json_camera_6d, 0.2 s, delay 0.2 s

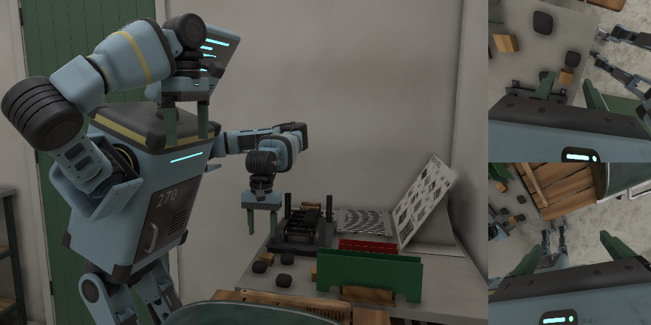R -117 -55 826, 2 98 18, -41 17 -90, 110. L 53 204 1167, 2 98 18, -95 -3 30, 54. Base. Camera 532, -2 -98 -18
{"right": {"position": [-0.117, -0.055, 0.826], "rotation": [0.911, 0.055, -0.409, -0.412, 0.169, -0.895], "gripper": 0.110}, "left": {"position": [0.053, 0.204, 1.167], "rotation": [-0.297, 0.181, -0.937, -0.954, -0.034, 0.296], "gripper": 0.054}, "base": [0.000, 0.000, 0.000]}

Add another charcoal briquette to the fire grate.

{"right": {"position": [-0.117, -0.055, 0.826], "rotation": [0.911, 0.055, -0.409, -0.412, 0.169, -0.895], "gripper": 0.110}, "left": {"position": [0.045, 0.267, 1.168], "rotation": [-0.308, 0.180, -0.934, -0.951, -0.036, 0.306], "gripper": 0.054}, "base": [0.000, 0.000, 0.000]}
